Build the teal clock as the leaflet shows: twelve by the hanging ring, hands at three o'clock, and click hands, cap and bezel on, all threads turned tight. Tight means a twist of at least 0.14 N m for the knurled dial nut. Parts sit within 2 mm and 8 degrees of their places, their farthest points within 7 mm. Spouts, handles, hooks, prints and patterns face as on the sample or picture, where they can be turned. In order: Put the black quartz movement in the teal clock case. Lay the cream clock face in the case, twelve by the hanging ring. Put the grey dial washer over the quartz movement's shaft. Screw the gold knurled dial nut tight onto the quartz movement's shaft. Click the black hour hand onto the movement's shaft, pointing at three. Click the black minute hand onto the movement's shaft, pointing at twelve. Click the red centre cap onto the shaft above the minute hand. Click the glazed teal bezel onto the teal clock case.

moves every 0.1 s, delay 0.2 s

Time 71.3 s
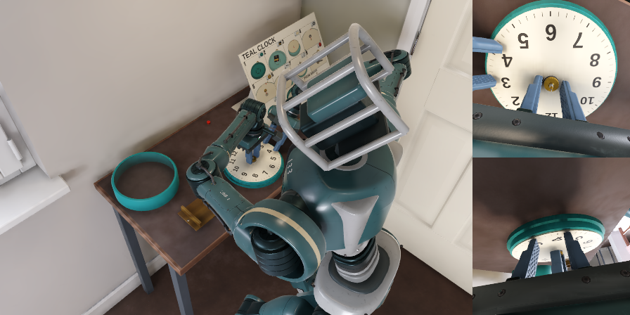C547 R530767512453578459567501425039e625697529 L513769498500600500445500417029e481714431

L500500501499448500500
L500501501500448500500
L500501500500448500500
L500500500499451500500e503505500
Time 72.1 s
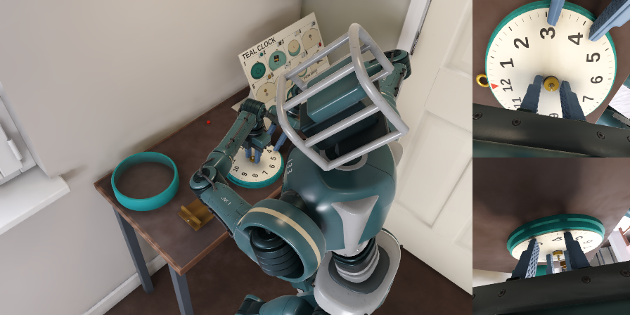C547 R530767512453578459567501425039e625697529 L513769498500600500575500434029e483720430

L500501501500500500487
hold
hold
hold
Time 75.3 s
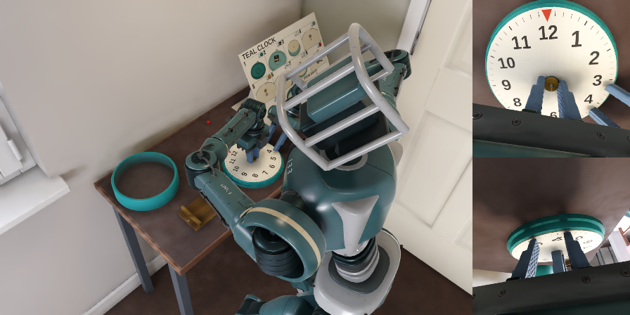C547 R530767512453578459567501425039e625697529 L513769498500600500574500567021e479707432

L500501500500552499500
L500501500500553499500e499495500
L500501500500541499500
L500501500500519499500
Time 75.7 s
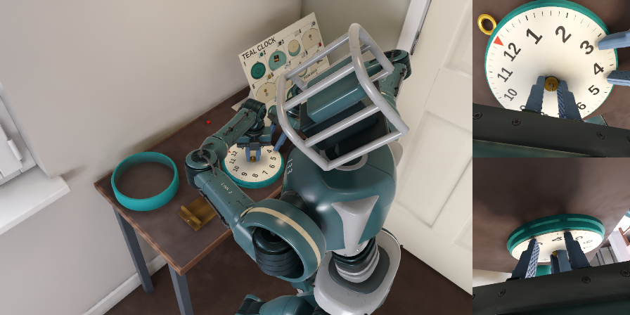C547 R530767512453578459567501425039e625697529 L513769498500600500600500495021e479706432

L500501500500505499500
hold
hold
L500501500500500499510
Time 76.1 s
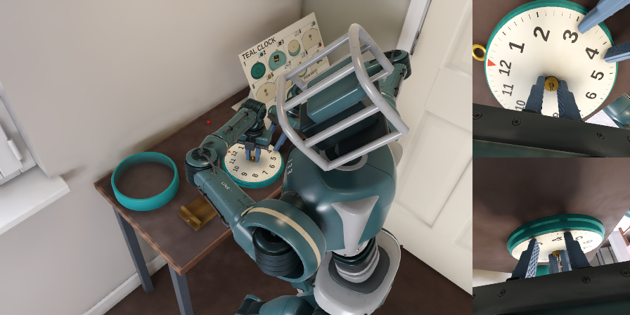C547 R530767512453578459567501425039e625697529 L513769498500600500595500468021e479704432

L500501500500500499508
hold
hold
L500500501500487500500
L499500501499465500500
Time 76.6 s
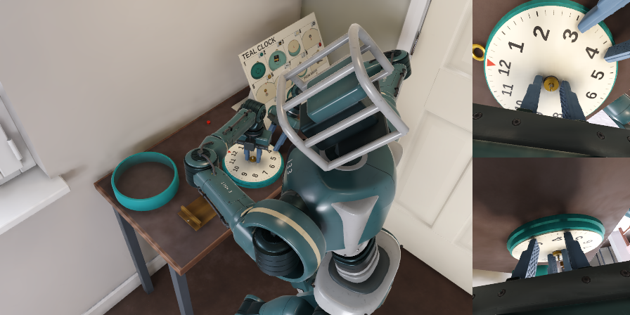C547 R530767512453578459567501425039e625697529 L513769498500600500595500467029e479704432

L500500500499450500500
L500500500500446501500
L500500500500445501500e500500500
L500500501499445500500
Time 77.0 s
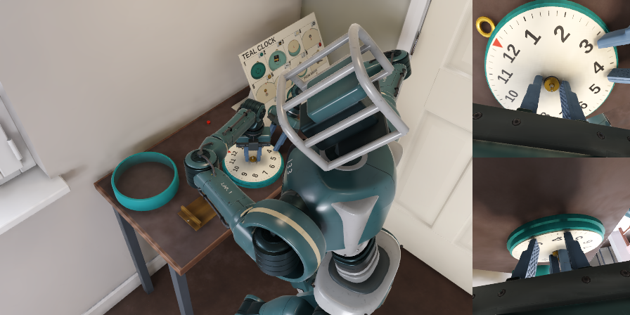C547 R530767512453578459567501425039e625697529 L513769498500600500599500512029e479706432

L500500501499445500500
L500501500499445500500
L500501500500445500500e499502499
L499501500500445500500
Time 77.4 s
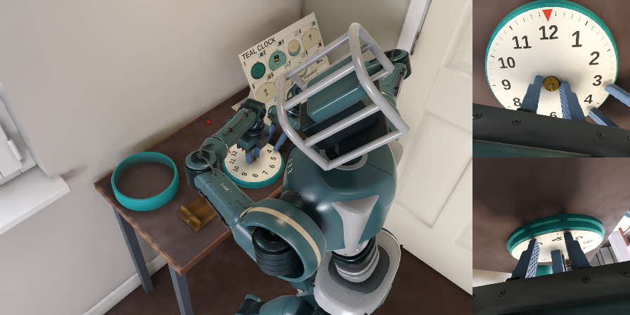C547 R530767512453578459567501425039e625697529 L513769498500600500559500581029e479707432

L499500501499445500500
L500500501499445500500
L501500501499445500500e501502500
L501500500499445500500
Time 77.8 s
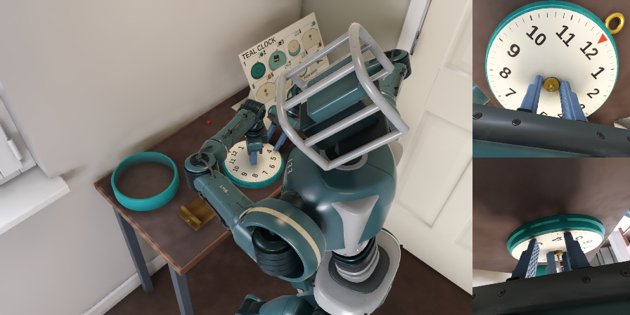C547 R530767512453578459567501425039e625697529 L513769498500600500480500598029e479708431

L500500500499445500500
L500501500500445500500
L499501500500458501500
L500500501499480500500e501498501
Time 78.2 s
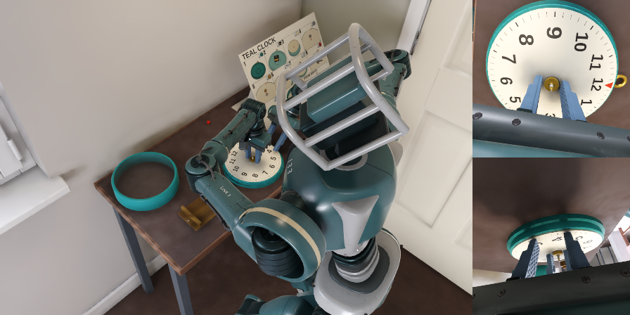C547 R530767512453578459567501425039e625697529 L513769498500600500414500551029e480710431

L500500501
L499500501500499500500
L500501500
hold
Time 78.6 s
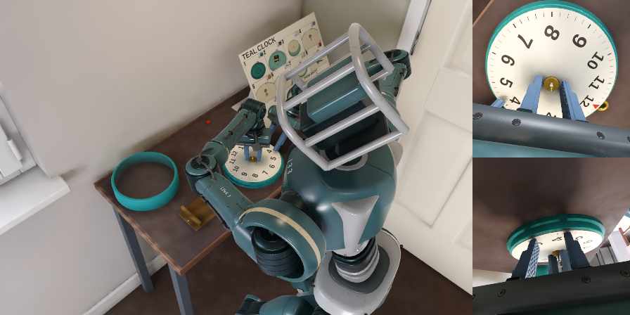C547 R530767512453578459567501425039e625697529 L513769498500600500401500515029e480710431

hold
L499500501500501500481
hold
L499499500500500500500
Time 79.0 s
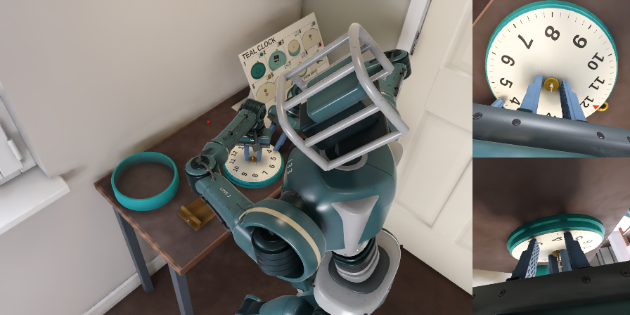C547 R530767512453578459567501425039e625697529 L513769498500600500401500514029e480710431

hold
hold
hold
L500500500500511500500
L500500500500530500500
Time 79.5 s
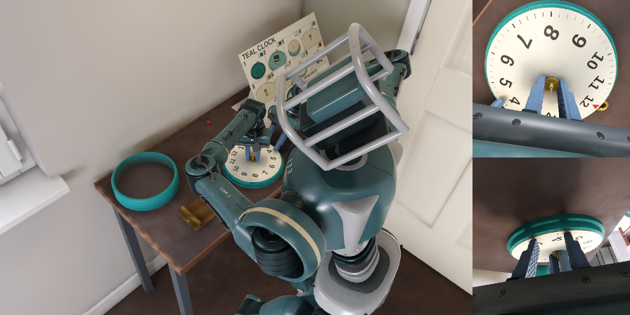C547 R530767512453578459567501425039e625697529 L513769498500600500401500515021e480710431

L500500500500544500500
L500500500500548500500
L500500500500548500500
L500500500501548500500e498493501
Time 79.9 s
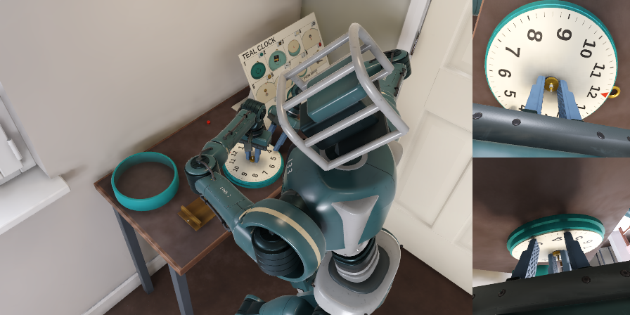C547 R530767512453578459567501425039e625697529 L513769498500600500414500551021e480710431

L500500500501549499500
L499500500501549499500
L499500500501549500500
L500500500501549500500
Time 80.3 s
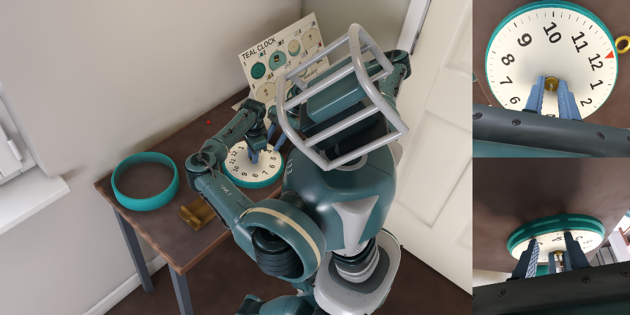C547 R530767512453578459567501425039e625697529 L513769498500600500470500595021e479708431

L500500500500539500500
L501500500500520500500
hold
hold
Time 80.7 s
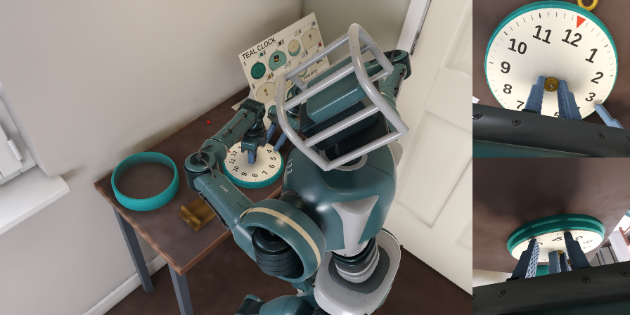C547 R529767512453578459566501425039e625697529 L513769498500600500535500594021e479708431

L501500500500501500510
hold
L500500500
hold
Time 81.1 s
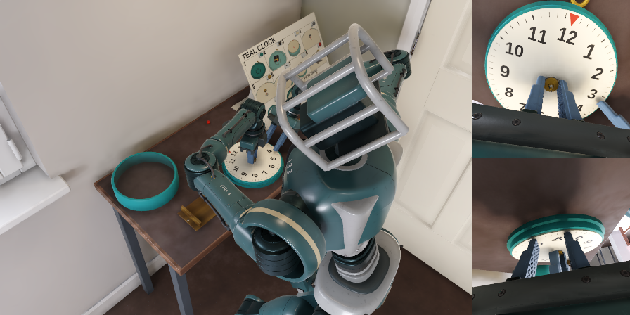C547 R529767512453578459566501425039e625697529 L513769498500600500539500592025e479707431

hold
hold
R501499500 L500499500500498500500e500494502
R502493501501499499488 L500497500500494500500e500495502
R509486506503499498500 L500494501500490500500
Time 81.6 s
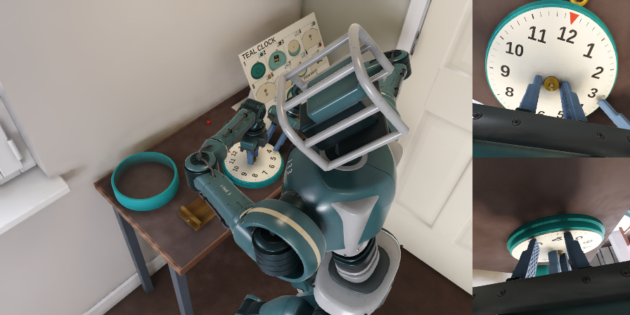C547 R529767512453578459566501425039e625697529 L513769498500600500539500592030e479707431

R518484512505498496500 L500492500500487500500
R528489519507497493500 L500490500500484500500
R536494524509497492500 L500490500499482500510
R539496526510497491500 L499491499499481499500
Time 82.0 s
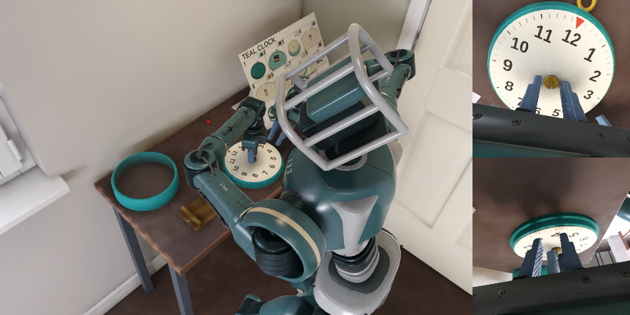C547 R534763515457582462568501426027e629696527 L513766498500600500526500596030e479706431

R540496526511496491500 L499492498500482498500
R539496527510496491500 L496495496501483494500
R539496527510496491500e516498487 L494497494502484491500
R540497526510496490500e515500487 L492499492502485489500
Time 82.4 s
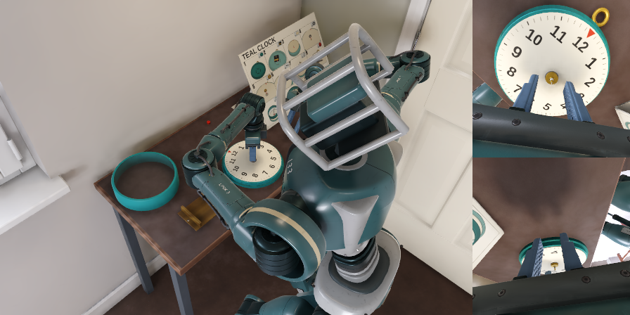C547 R550760526469591473571503430027e637693521 L513762497501600500499500600040e478705431

R540499526510496490500 L492499492502485489500
R539503526510496490500 L493500492502485489500
R537506526509496491500 L493501492503485489500
R533507522508497492500 L491503490505486489500e480513473
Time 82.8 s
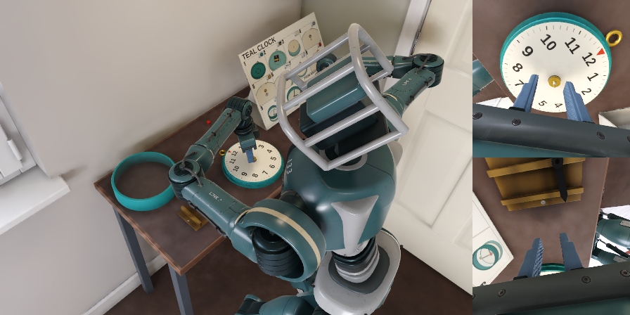C547 R568759537484598486576503435027e644692514 L510761494516599505475499597040e469709423

R527507518507497493500 L490504490506486489500e480513469
R519507513505498495500 L490504490506486489500
R513505509503499497500 L490505490507487489500
Re502502498 L490505490507487489500
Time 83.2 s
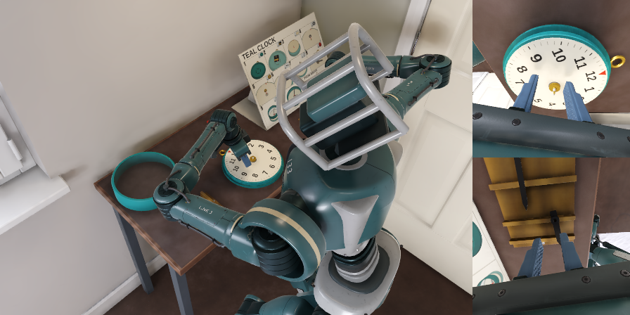C547 R583761547497600497579501439027e647690511 L506762490530594517454498589040e461714412

L490505490507487489500
R500500500 L491504491506488491500
L493504492505490492500
L495504494504493494500
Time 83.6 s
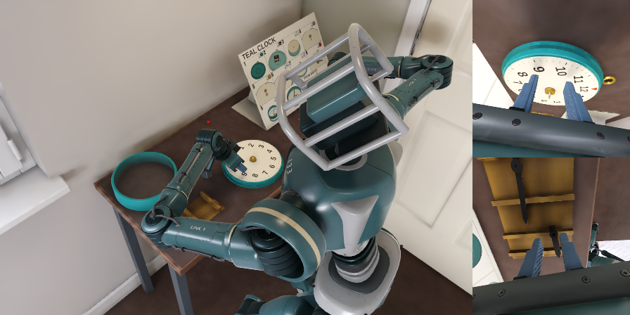C547 R586763549500600500580500440027e648690510 L501765486539585534437498577040e455722397

L497505496503495496500
L499505499
L499506500
L500507500
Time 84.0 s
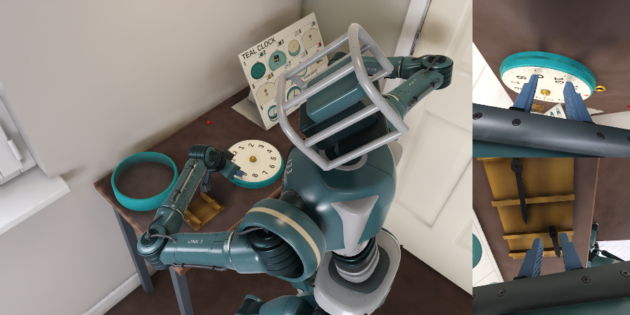C547 R586763549500600500580500440027e648690510 L499766483542579544428500569040e454727387

L500506500
L500505500
hold
hold
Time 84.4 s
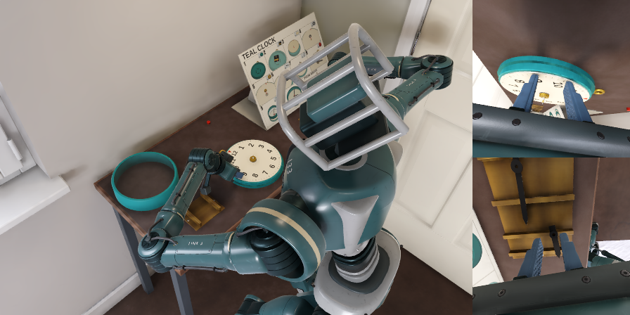C547 R586763549500600500580500440027e648690510 L499768483542578545427500569040e454728387

hold
R500505498501500500500
R500510496502501500500
R501512497
R501513499
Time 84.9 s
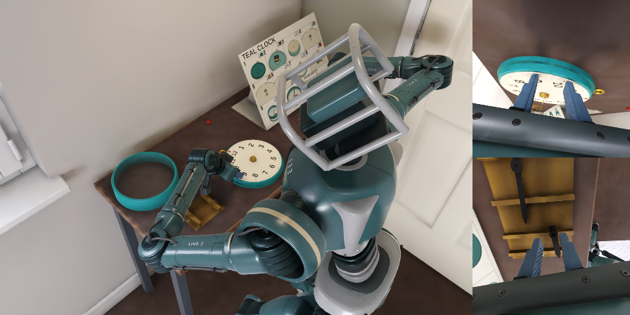C547 R586764549499600500580501440027e648690510 L499768483542578545428499569040e454728386

R500512500501500500500
R500510501
R500506501
hold
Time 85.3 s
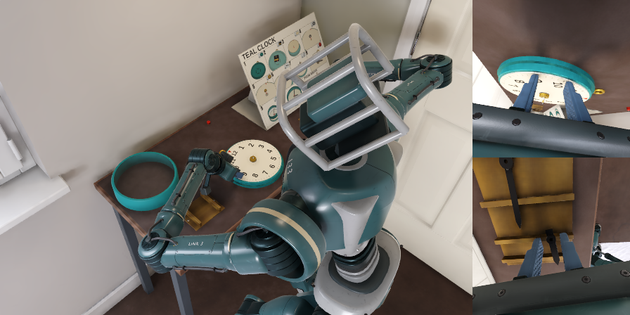C547 R586769548500600502579502439027e647689510 L499768483542578545428499569040e454728386

hold
R500500500500500500478
hold
hold
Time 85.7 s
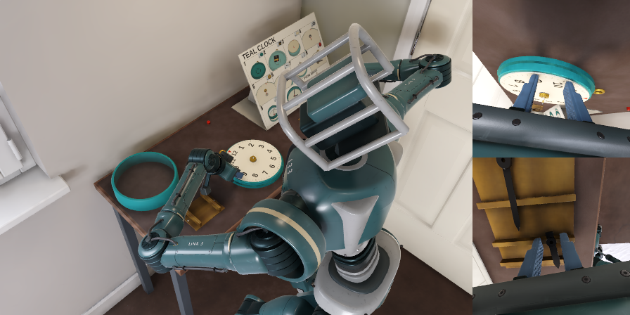C547 R586770548499600502579502439027e647690511 L499768483542578546428499569040e454728386

hold
hold
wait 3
R499492500
R498485499500499500500
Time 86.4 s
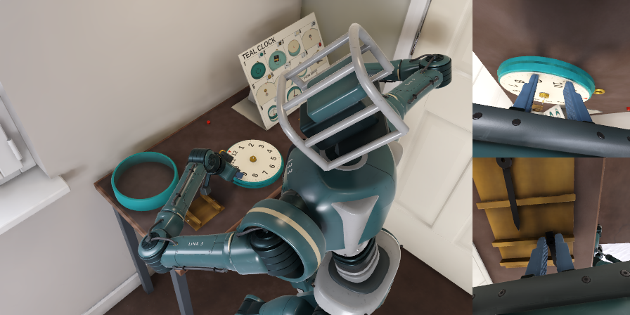C547 R586770548499600503579502439014e647689511 L499768483542578546428499569040e454728386

R490484494499494500500
R481487487499488500500
R474491483499484500500
R471494480500482500500
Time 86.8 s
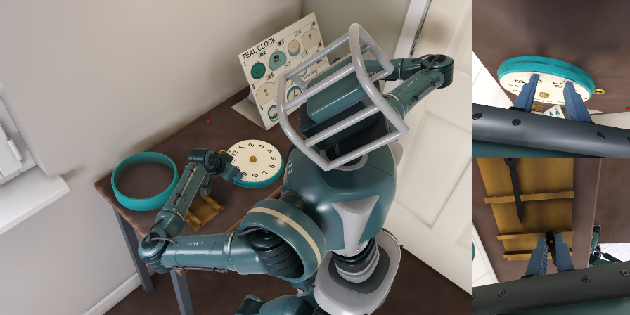C547 R585765547499600502581502442014e648689510 L499768483542578546428499569040e454728386

R469496479499481499500
R469496479499481499500
R470496479499481500500
R470496479499481500500
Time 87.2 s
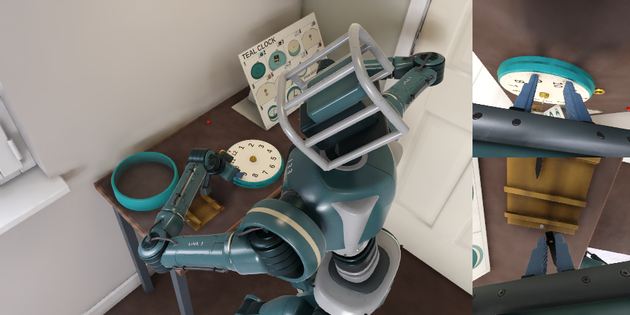C547 R572762538500600502594501465014e642691516 L499768483542578546428499569040e454728386

R470496479499481500500
R469496480499481500500
R470496479499481500500
R470496479499481500500
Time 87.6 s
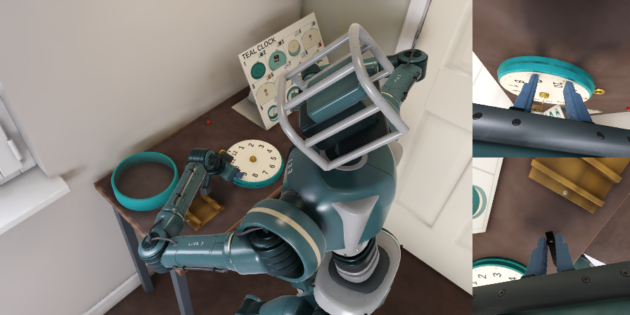C547 R559760529500600500600500494014e633693524 L499768483542578546428499569040e454728386

R470496480500481501500e468504516
R470496480499481501500e465502514
R469497480499481500500e463501514
R470499479499481500500e461505511
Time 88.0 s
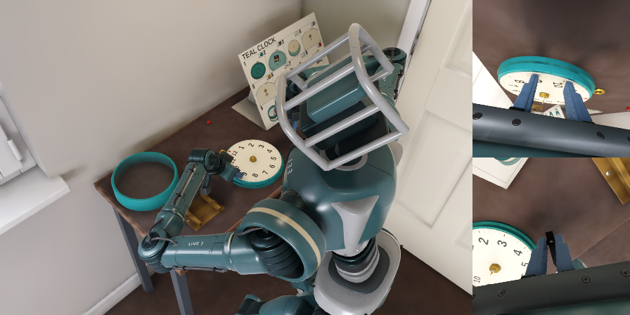C547 R546758520500600500597500523014e619696531 L499768483542578546428499569040e454728386

R470501479499481501500e460505508
R470503479499482501500
R469504480500482501500
R471506480500481500500
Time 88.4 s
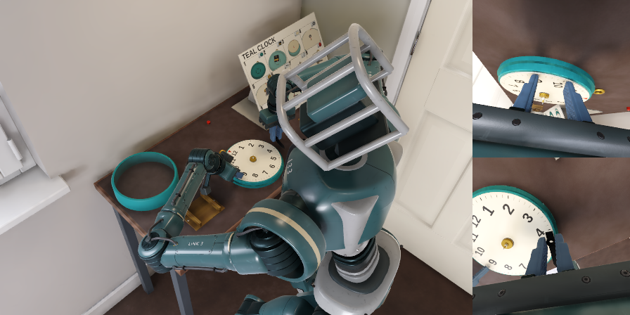C547 R532758511500600498587501550014e603698537 L499768483542578546428499569040e454728386

R474506481499483500500
R477506484499486500500
R482505489499489501500
R488504493500489501500
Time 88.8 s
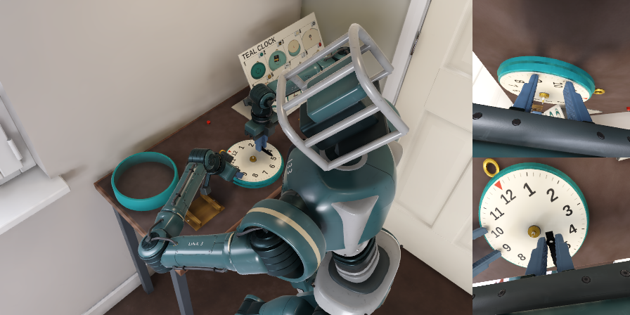C547 R520760502501600498570501572014e586700538 L499768483542578546428499569040e454728386

R495502497500476501500
R499501500500460501500
R500500500499453501500
R500500500499451501500e499496500
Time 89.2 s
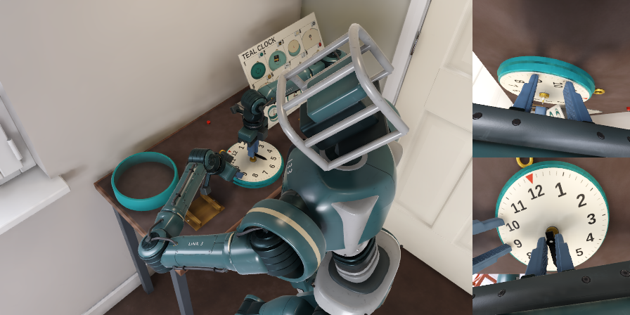C547 R514761498500600498550502587014e579702537 L499768483542578546428499569040e454728386

R500500501499450501500
R499500501499450502500
R500500500499451502500
R500500500500454501500
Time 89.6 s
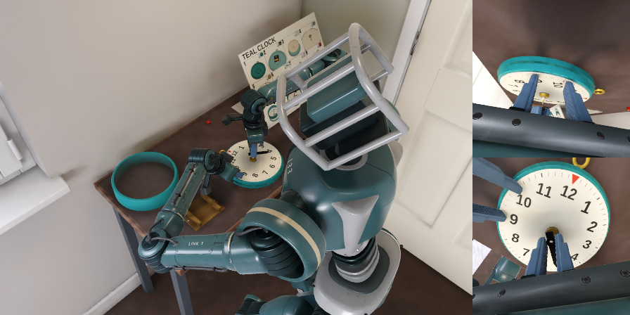C547 R514761498501600498479502598014e578701537 L499768483542578546428499569040e454728386

R500500500500471501500e499497500
hold
hold
R499500501500500500500
